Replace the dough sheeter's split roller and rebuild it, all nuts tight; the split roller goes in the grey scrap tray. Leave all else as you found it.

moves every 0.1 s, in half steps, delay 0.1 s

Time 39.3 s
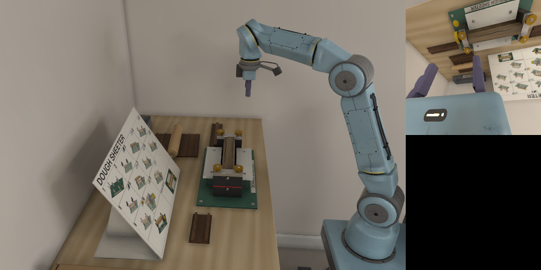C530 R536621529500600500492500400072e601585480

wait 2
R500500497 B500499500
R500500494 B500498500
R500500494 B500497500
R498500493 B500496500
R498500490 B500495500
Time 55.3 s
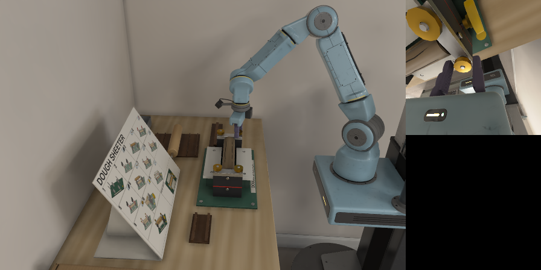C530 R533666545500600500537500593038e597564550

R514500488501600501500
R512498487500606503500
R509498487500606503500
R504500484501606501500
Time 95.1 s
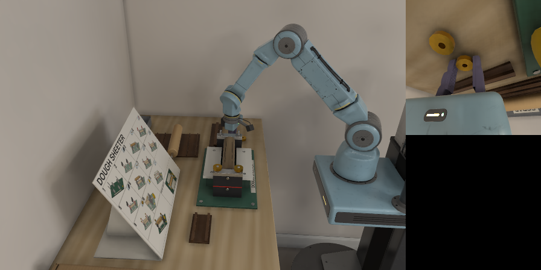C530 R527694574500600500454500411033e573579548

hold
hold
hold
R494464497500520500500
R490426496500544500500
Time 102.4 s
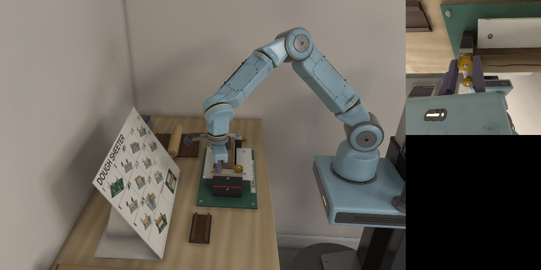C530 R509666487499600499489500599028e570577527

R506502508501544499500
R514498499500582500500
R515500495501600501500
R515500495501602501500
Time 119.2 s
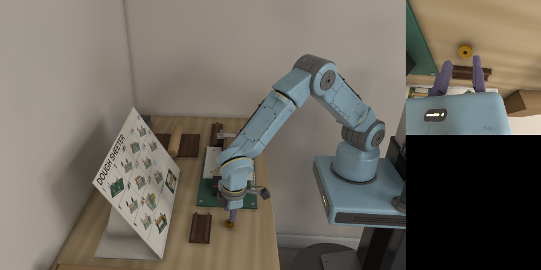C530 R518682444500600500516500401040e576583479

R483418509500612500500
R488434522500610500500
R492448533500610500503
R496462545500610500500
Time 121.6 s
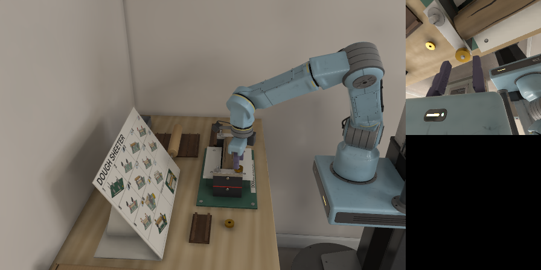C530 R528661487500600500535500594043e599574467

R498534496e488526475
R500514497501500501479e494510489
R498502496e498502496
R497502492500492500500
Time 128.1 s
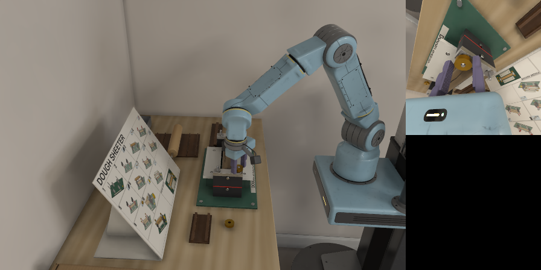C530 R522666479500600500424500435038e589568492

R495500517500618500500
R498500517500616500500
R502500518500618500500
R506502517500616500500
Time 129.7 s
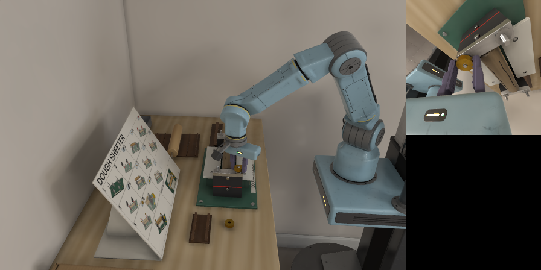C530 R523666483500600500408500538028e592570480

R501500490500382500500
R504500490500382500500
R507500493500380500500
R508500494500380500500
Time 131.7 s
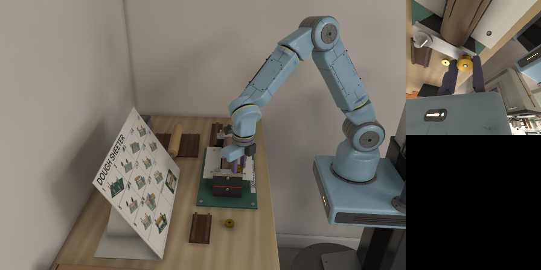C530 R528666484500600500570500572028e585565517

R489504509500392497500
R488504508501396499500
R490504505501410499500
R493504505501452499500
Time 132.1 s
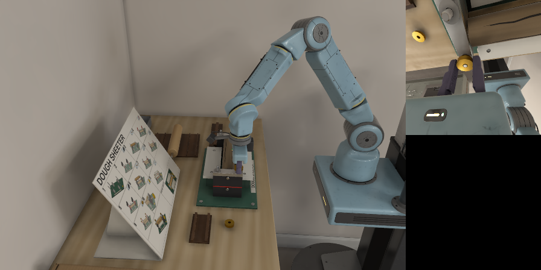C530 R526666485500600500497500600028e582568524

R499504504
hold
hold
R499504510501500499510
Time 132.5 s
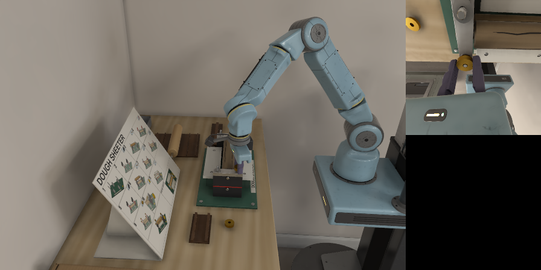C530 R525666485500600500484500599028e580569526

R501504514501508499500
R508502510500548500500
R514500499501586501500
R515500495501604501500
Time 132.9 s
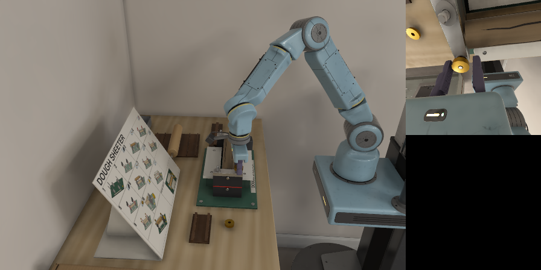C530 R526666487500600500508500600038e581568525

R515500492499608501500
R514498491500608503500
R514498488501606501500e518488460
R509500484500608500500
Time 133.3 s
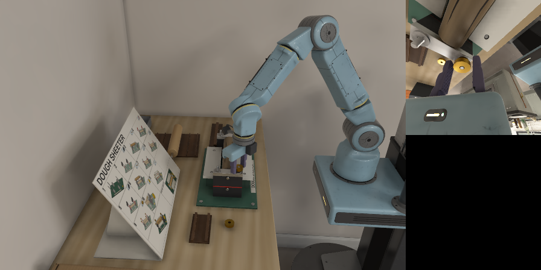C530 R530666485500600500578500563038e585565519

R506500484500608500500
R502500486501606501500
R498498482501606501500
R495500482501606501500
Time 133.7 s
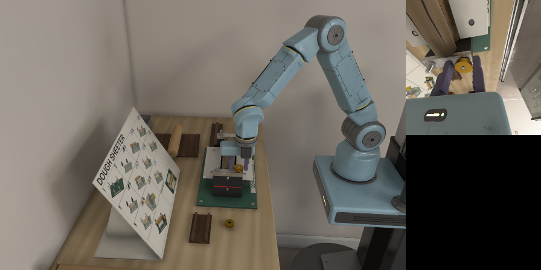C530 R531666482500600500599500487038e588564511

R492500485501610501500
R490500488500610500500
R485500489500610500500
R484500491501612501500
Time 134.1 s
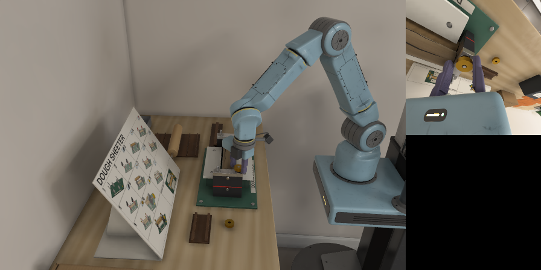C530 R529666479501600500556499417038e589564504

R484500494501612501500
R482500499500616500500
R482500505500618500500e501510463
R483500506500618500500
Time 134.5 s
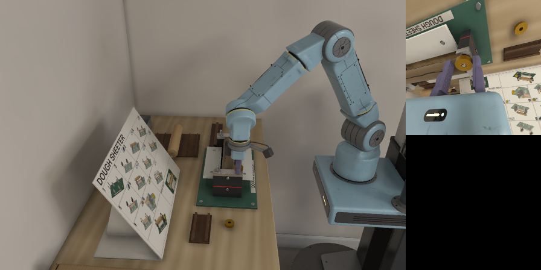C530 R525666478501600500472500404038e589566497

R486500509500614500500
R488500516500614500500
R492500517500618500500
R495500517500618500500
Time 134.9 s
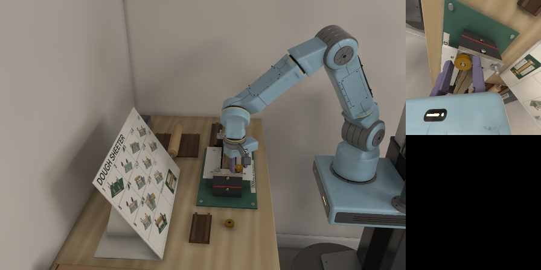C530 R522666481500600500408500461038e589568490

R499500518501618499500
R504500517501616499500
R508502515501618501500
R512500514501618501500
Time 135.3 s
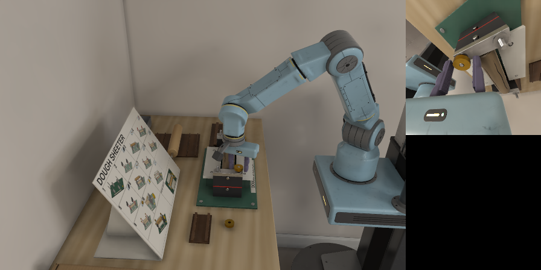C530 R522666484501600500413501548038e591570483

R516500512500616500500e516516453
R516502506500612500481
R511500499500578500500
R504498493
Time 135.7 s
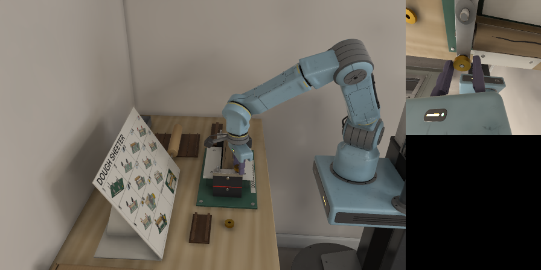C530 R525666486500600500478500598033e594573472

R496500496500466500500
R490500496500412500500
R488500495500386500500
R490500493500382500500
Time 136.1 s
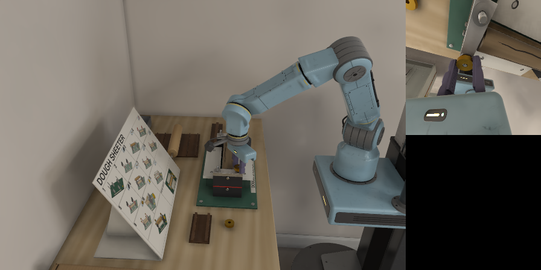C530 R524666485500600500445500583028e594572474

R492500490500380500500
R495500490500382500500
R498500490500382500500
R501500490500380500500
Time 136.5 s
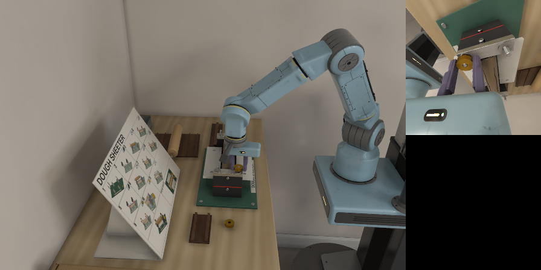C530 R523666482500600500400500508028e591569484

R505500491500382500500
R507500493499382499500
R511500494499382499500
R511500497500382500500
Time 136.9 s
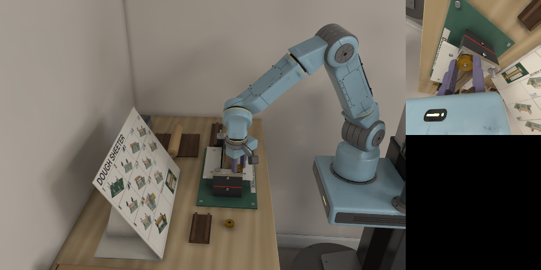C530 R524666479501600500432500427028e590567491

R513500501500382500500
R513500504500382500500
R513500506500384500500
R513502509500386500500
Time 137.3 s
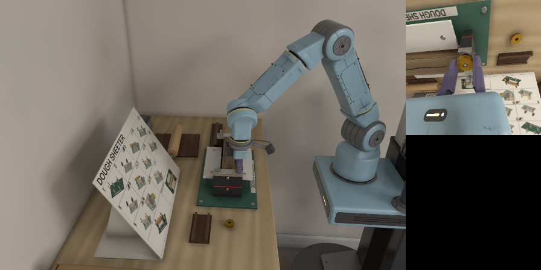C530 R526666478500600500515500401028e589566498

R510502512500388500500
R509502514501390499500
R505502515500388500500
R504502517500388500500
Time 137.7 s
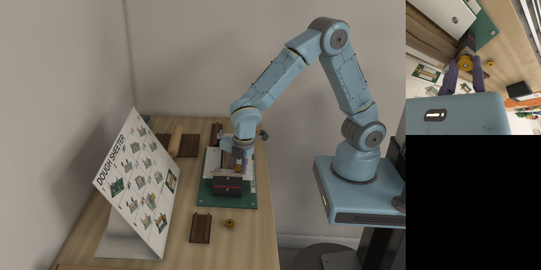C530 R529666480500600500585500447027e589564505

R501502517501390499500
R498502517501394499500
R495502517501392499500
R494502516501394499500
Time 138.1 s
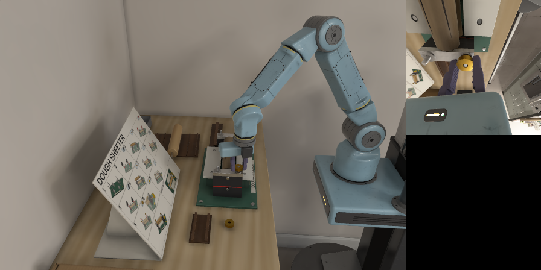C530 R529666482500600500596500527027e587564513

R492502515500394497500
R491500513500394497500
R489500512501394499500
R489496509501394499500
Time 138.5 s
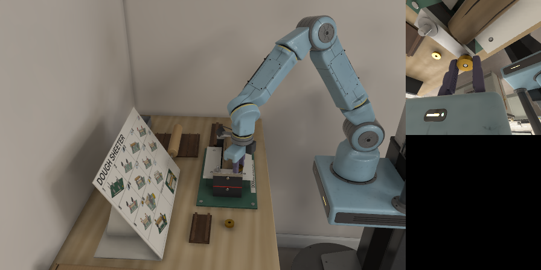C530 R528665485500600499546501589027e584566520

R489492506501398499500
R490494505501426499500
R496498504501470499500
hold
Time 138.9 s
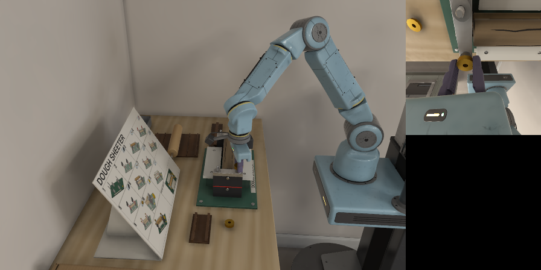C530 R525664485500600500484500599027e581568526

hold
R506476503500542500500
R510456498500582500500
R513460477501596501500
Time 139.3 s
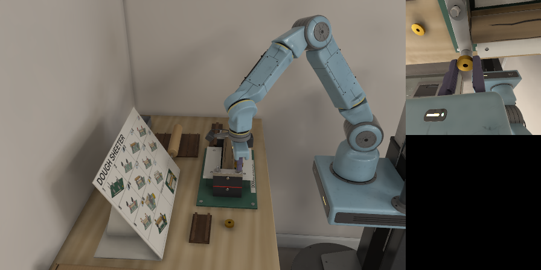C530 R526661485500600499505501600027e583567525

R513474450501598501500
R515486433501594501500
R515494424501588501500
R511502420499586501500
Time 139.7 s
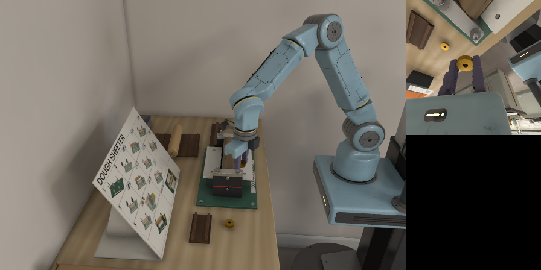C530 R529656474500600500570500572027e588564516

R509506422499584501500
R511508423500586503500
R507522428501588501500
R504534433500590500500e491520435
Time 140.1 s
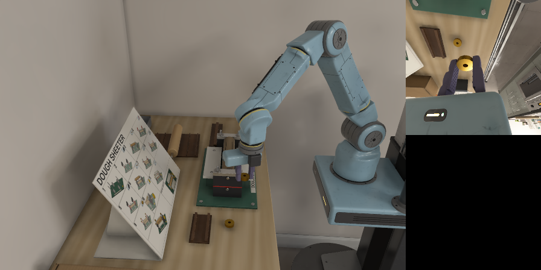C530 R532658457500600500599500515027e587566504

R500558443499590501500
R502578456500588503500
R497594473500582500500
R495600487500574500500
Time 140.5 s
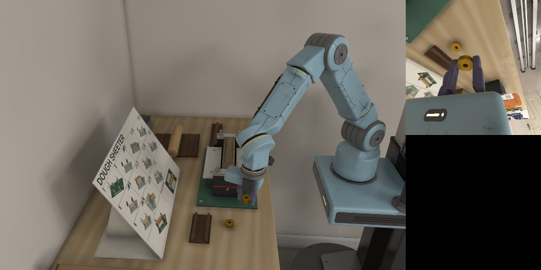C530 R532672445500600500587500450027e584571490

R494590495500562500500
R496574496500550503500
R497552497500532503500
R500530500500512500500
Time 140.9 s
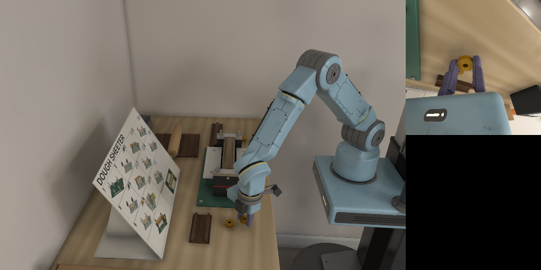C530 R531691444500600500558500418027e578581480

R500516500
R499510501500500500500
R500506500
hold
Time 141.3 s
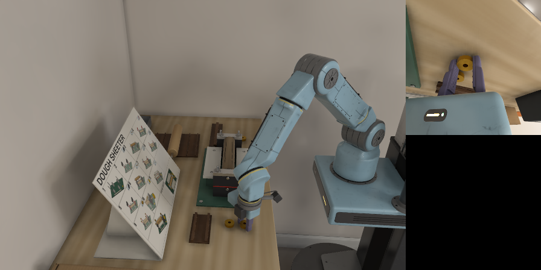C530 R531694444500600500555500417027e576583479

hold
R500500500
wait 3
R500500500500500500513
hold
hold
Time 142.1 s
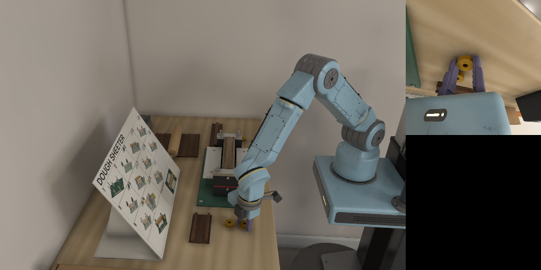C530 R531694444500600500555500417031e576583478

hold
hold
hold
R503466497500506500500
R504428493500510500500
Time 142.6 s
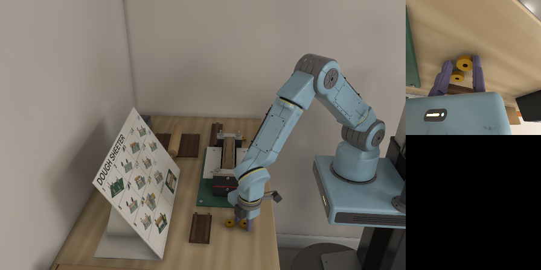C530 R531694444500600500555500416040e576583478

R503400494500516500500
R497394500500522500500
R495392514500526500500
R494400533500530500495
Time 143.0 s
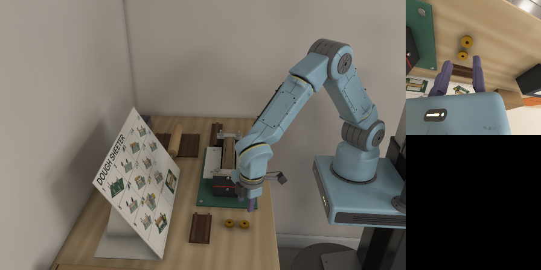C530 R531671444500600500543500410040e584574482

R489430563500536500500
R486458590500540500500
R485482608500540497500
R486498610499538499500
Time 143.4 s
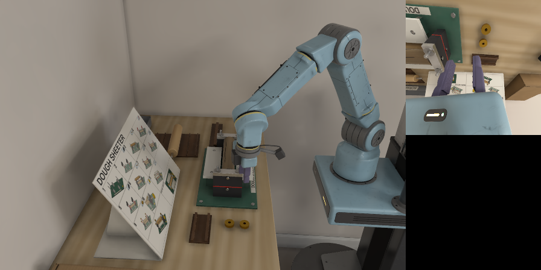C530 R528657459500600500516500401035e592566491

R487514591500534500500
R492522568500528500500
R495516536
R498504511500504500500
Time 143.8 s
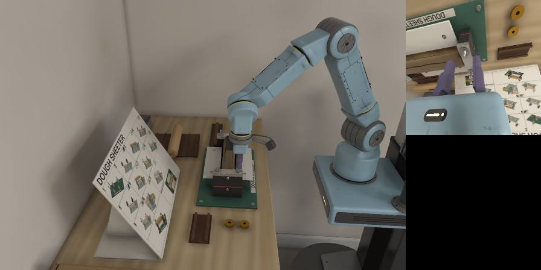C530 R526661478500600499492499400035e592564498

hold
hold
R500520497503500500500
R500538497
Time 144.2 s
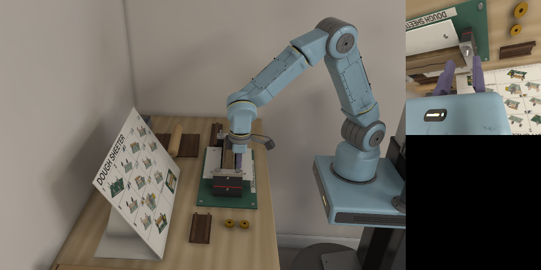C530 R526661478500600499491499400035e591564499

R500544497
R500536497
R500524497
R500512500500500500480
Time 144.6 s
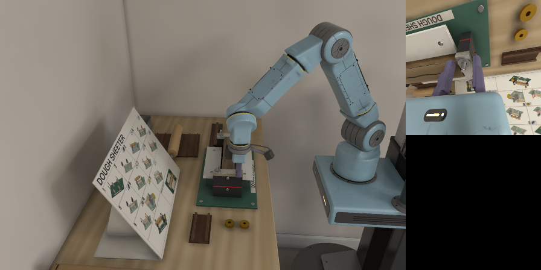C530 R526670477500600500491500400035e588567496

R500504506
R500500508
R500500506
hold
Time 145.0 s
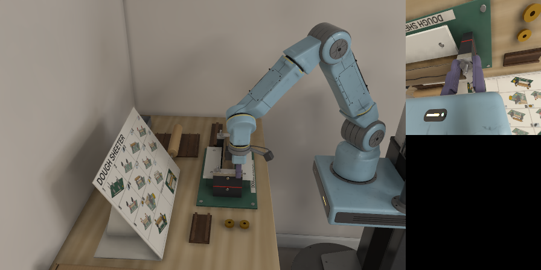C530 R526671479500600500491500400024e587567497

hold
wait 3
R500478500
R500458500
R501444501
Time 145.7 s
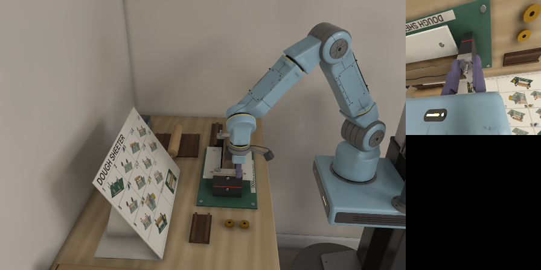C530 R526669479501600500491500400023e588567497

R501440496
R500438476
R502442450
R502466423
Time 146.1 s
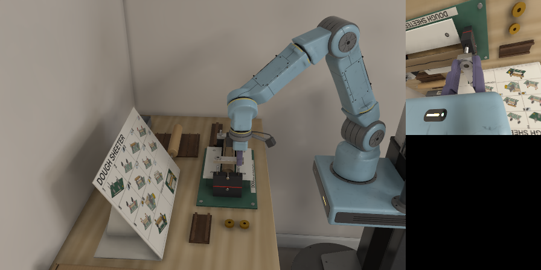C530 R526656476500600500491500400023e593563499

R503490402
R501502395
R502502397
R502506397
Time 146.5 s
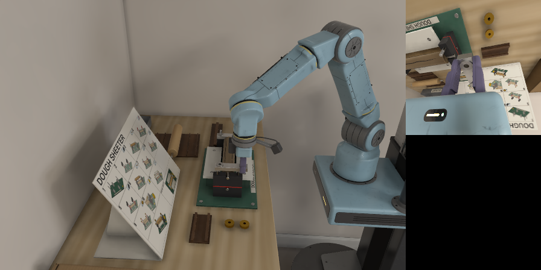C530 R527652457501600501491501400023e593566491

R502516397
R502542409
R503566432
R501586460
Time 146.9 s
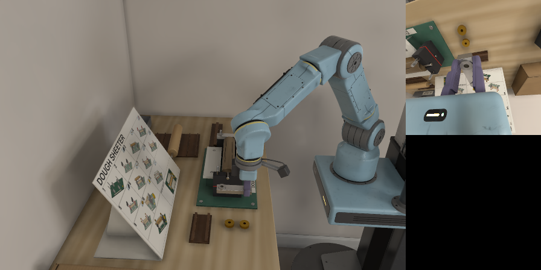C530 R527657435501600501491501400023e589573479

R501598482
R500602494
R500602500
R499586501
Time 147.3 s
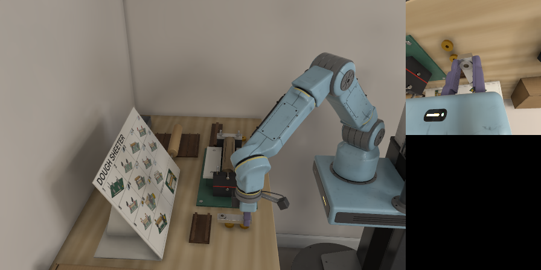C530 R528677429501600500491500400023e583582471

R499566501
R501542501
R501524501
R500512500
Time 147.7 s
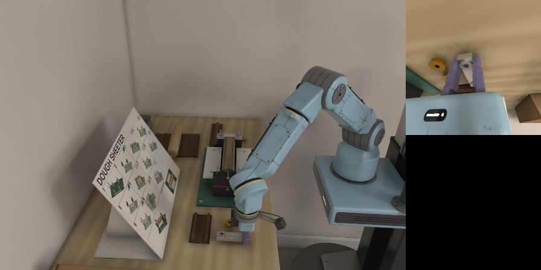C530 R528693429501600500491500400023e578589467

R500510500
R500506500
R500506500501498501500
hold
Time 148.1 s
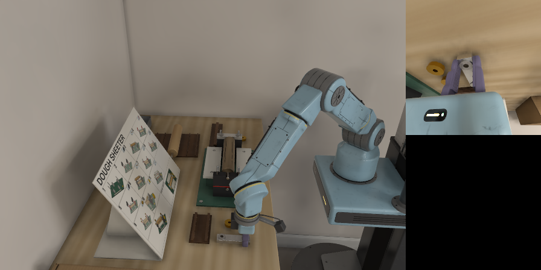C530 R528695429501600500491500400023e577590467

hold
R500500500
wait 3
R500500500500500500511
hold
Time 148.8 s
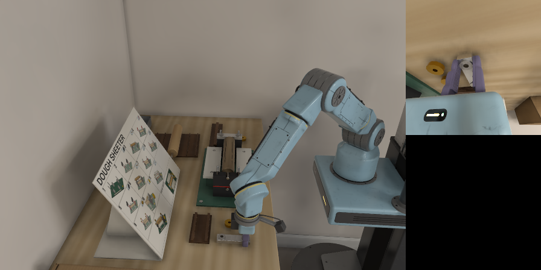C530 R528695429500600501492501400023e578590467

hold
hold
hold
hold
R498468496
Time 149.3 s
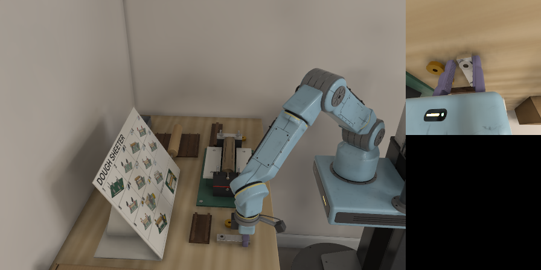C530 R528695429500600501492501400034e578590467

R500432492
R501406493
R500396500
R501394514
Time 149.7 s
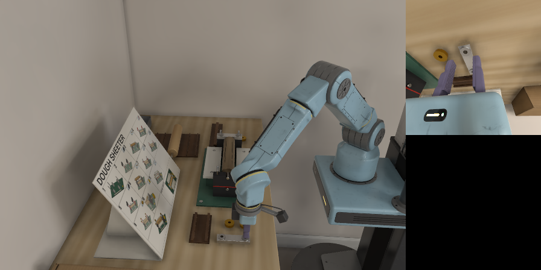C530 R528682428500600501492501400034e582584469

R501400531
R501424561
R503452589
R503480606499502499500
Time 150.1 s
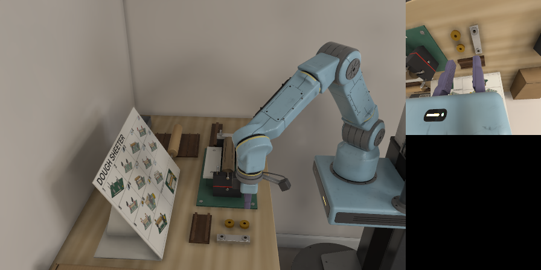C530 R528661435500600501492501400034e588574478

R504494612
R505500613
R505500613
R505500610
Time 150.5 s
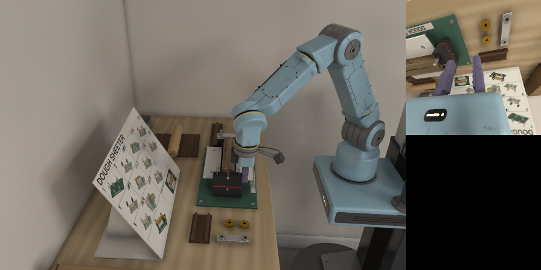C530 R528658459500600500491500400034e592566492

R503500609
R504500612
R505500613
R505500610
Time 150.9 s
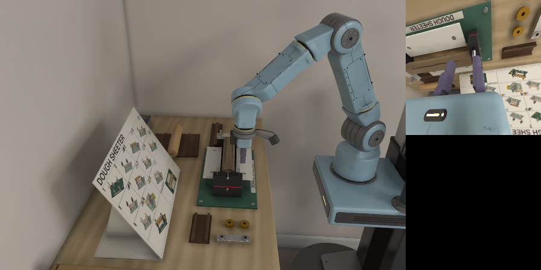C530 R529658484500600500491500400034e595561503

R504498612
R504500612
R504500612
R504500612
